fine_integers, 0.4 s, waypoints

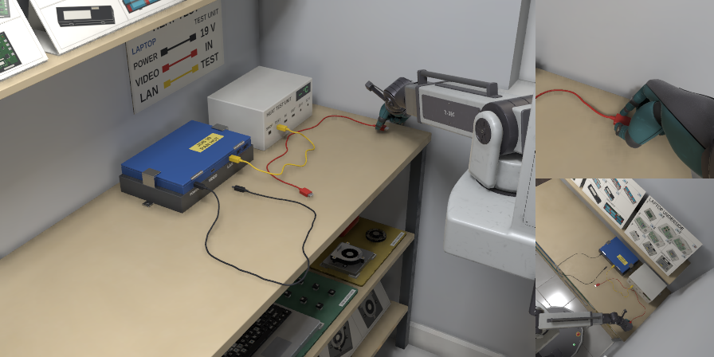R 557 -434 26, 45 -2 -89, -3 -100 1, 0, tips 15 31 121, 16 60 122, 7 32 72, -8 29 66, -17 31 57. Base. Camera -300 1497 1074, 47 -72 -51, -84 -54 -2
55716,-43408,2634,30381,-496,7298,29,1489,3117,12059,1633,6045,12194,694,3248,7166,-806,2859,6571,-1705,3071,5741,0,0,0

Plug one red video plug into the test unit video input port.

56388,-40635,4845,29718,-3758,7172,0,2020,6343,10410,2249,2666,10594,690,3235,7030,-814,2870,6333,-1648,3056,5829,-3,0,0
